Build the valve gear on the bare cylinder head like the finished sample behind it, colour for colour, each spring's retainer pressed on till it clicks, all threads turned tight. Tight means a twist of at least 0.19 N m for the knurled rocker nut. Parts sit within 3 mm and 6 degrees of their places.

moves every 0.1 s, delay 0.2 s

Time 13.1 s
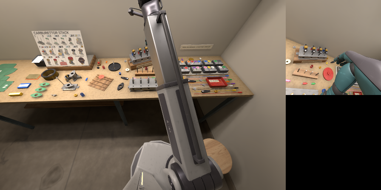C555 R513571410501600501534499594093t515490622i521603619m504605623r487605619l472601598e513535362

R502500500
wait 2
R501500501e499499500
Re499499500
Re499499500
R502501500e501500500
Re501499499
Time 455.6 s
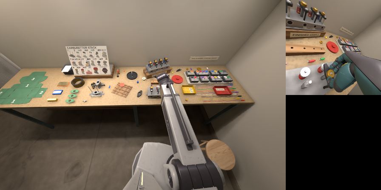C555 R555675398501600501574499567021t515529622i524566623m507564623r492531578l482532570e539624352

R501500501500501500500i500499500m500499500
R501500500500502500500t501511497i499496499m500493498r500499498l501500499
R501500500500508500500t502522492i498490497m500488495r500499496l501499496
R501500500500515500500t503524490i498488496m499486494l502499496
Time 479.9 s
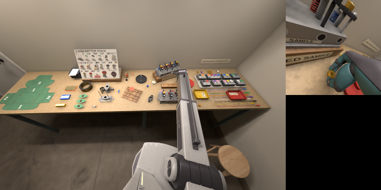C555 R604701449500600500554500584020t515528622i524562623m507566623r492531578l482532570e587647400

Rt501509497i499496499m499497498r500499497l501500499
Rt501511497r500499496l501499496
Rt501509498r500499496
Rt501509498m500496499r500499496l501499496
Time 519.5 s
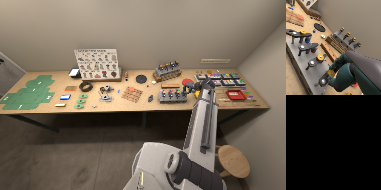C555 R600675387499600499470501596016t514530622i524562622m506561623r492529570l484530560e601624340

R500501500500550499500
R500501500499551499500r500500496
R500501500499551499500
R500501500499551498500
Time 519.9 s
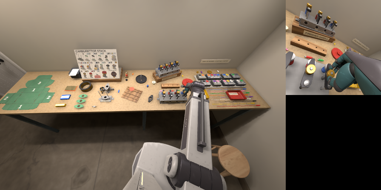C555 R601675387499600500545500589016t515531621i524562623m506562623r492529566l483531557e584624337

R500501501499552498500
R500501501498551499500
R500501500498551500500
R500501501498551500500
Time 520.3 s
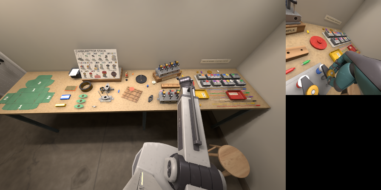C555 R600675387500600501595500533016t515531622i524563623m506562623r492528565l483531557e571624349

R500501501498551500500
R500500501498551500500
R500500501498547500500
R501500501498529500500
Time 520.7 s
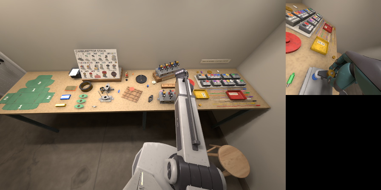C555 R600675387500600501590501457016t515531622i524563623m506562623r492528565l483531557e570624370

R501500501499510500500
hold
Rt501511496i499492498m500493497
Rt501508497i499494498m500495498
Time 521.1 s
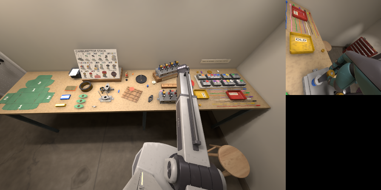C555 R600675387501600500563500422016t515531622i524562623m506562623r492528565l483531557e575624381

Rt500503499i500498499m500498499r500500499
R501499500t500501500i500501500m500501500r500500501
R501498500t500499500r499500500
R501498500500497500500r500500499
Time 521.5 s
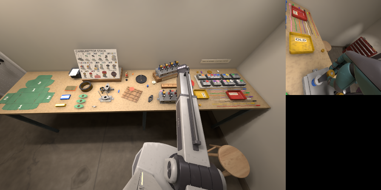C555 R600675387501600500563500422018t515530622i524563623m506562623r492528565l483531557e575624382

R501499500500480501500t500499500i499501501m500501500r500500499
R501500500500461501500t500498500i499503501m500503500
R501500500501453500500t500496500i500505500m500506500r500500503l500500503
R501500500501451500500i500504500r500501506l499500505
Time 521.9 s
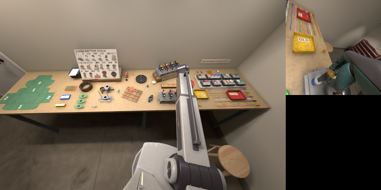C555 R601675387500600500568500426021t514528622i524564623m506564623r492528565l483531557e573624379

R500500500501451500500t501499500i500502500m500502500l499501510
R500500500501451500500l500500505
R501500499501451500500r499502507l500501505
R502500499501452500500t500501500m501500500r499502505
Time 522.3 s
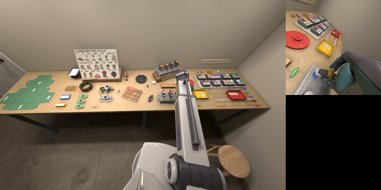C555 R601674387500600500600500497029t515525622i523569624m506570623r492529571l482531562e569623360

R501500500502451501500r500501503
R501500500502451501500r500501502l500501504
R501500500501451501500
R501500500501451501500
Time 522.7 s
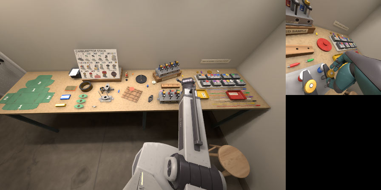C555 R600674387500600499581501559028t515526622i523569623m506569623r491531576l482532567e576623342

R502499501502451501500
R502499501502451501500
R501500501501451501500
R501500501501454502500
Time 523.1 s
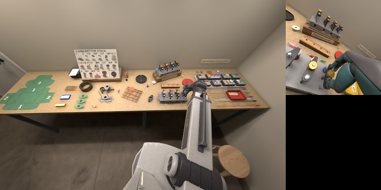C555 R600674387501600499511501599028t515526622i523569623m507569623r491532578l482533570e591623337

R501499501501471502500
R501499501500489501500
hold
hold
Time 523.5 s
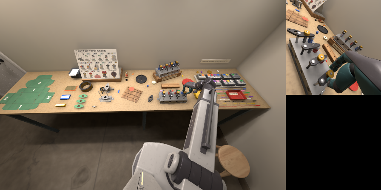C555 R600674387500600501452500588028t515526622i523569623m507569623r491532578l482533570e605623342

R501501500
hold
hold
hold
